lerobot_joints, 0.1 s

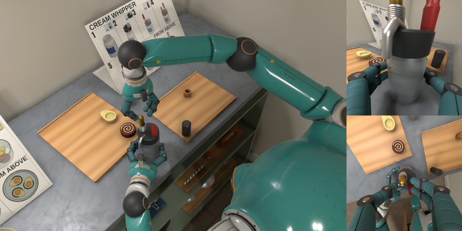R joints 136 15 -82 49 -66 98 -16, 495 126 212, 0 -2 -100, -18 -98 2, 25, tips 0 -22 146, 12 20 147, -12 21 146. L joints 18 34 -1 130 -114 44 -113, 476 128 55, 65 -73 -19, -75 -67 0, 65, tips 0 44 145, 12 -38 146, -12 -38 146. Torso joints 433. Base. Camera -25 463 963, 47 -42 -78, -67 -74 -1
{"right_j1.pos": 135.8, "right_j2.pos": 14.9, "right_j3.pos": -82.1, "right_j4.pos": 49.1, "right_j5.pos": -65.8, "right_j6.pos": 98.4, "right_j7.pos": -15.5, "right_grip.pos": 20, "right_thumb_x.pos": 0.0, "right_thumb_y.pos": -21.6, "right_thumb_z.pos": 145.8, "right_index_x.pos": 11.5, "right_index_y.pos": 20.4, "right_index_z.pos": 146.7, "right_middle_x.pos": -11.5, "right_middle_y.pos": 20.7, "right_middle_z.pos": 146.5, "left_j1.pos": 17.5, "left_j2.pos": 34.2, "left_j3.pos": -0.9, "left_j4.pos": 130.0, "left_j5.pos": -114.4, "left_j6.pos": 44.1, "left_j7.pos": -113.4, "left_grip.pos": 51, "left_thumb_x.pos": 0.0, "left_thumb_y.pos": 44.1, "left_thumb_z.pos": 145.2, "left_index_x.pos": 11.5, "left_index_y.pos": -37.7, "left_index_z.pos": 146.3, "left_middle_x.pos": -11.5, "left_middle_y.pos": -37.7, "left_middle_z.pos": 146.4, "t1.pos": 432.5, "forward.pos": 0.0, "left.pos": 0.0, "turn_left.pos": 0.0}

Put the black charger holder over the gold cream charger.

{"right_j1.pos": 134.6, "right_j2.pos": 25.3, "right_j3.pos": -79.4, "right_j4.pos": 64.6, "right_j5.pos": -66.0, "right_j6.pos": 97.4, "right_j7.pos": -23.4, "right_grip.pos": 40, "right_thumb_x.pos": 0.0, "right_thumb_y.pos": -34.1, "right_thumb_z.pos": 145.7, "right_index_x.pos": 11.5, "right_index_y.pos": 33.0, "right_index_z.pos": 146.6, "right_middle_x.pos": -11.5, "right_middle_y.pos": 33.4, "right_middle_z.pos": 146.5, "left_j1.pos": 17.5, "left_j2.pos": 34.2, "left_j3.pos": -0.9, "left_j4.pos": 129.9, "left_j5.pos": -114.3, "left_j6.pos": 44.1, "left_j7.pos": -113.5, "left_grip.pos": 39, "left_thumb_x.pos": 0.0, "left_thumb_y.pos": 15.7, "left_thumb_z.pos": 140.0, "left_index_x.pos": 11.5, "left_index_y.pos": -15.5, "left_index_z.pos": 141.2, "left_middle_x.pos": -11.5, "left_middle_y.pos": -14.9, "left_middle_z.pos": 141.6, "t1.pos": 432.4, "forward.pos": -0.1, "left.pos": -0.1, "turn_left.pos": 0.0}
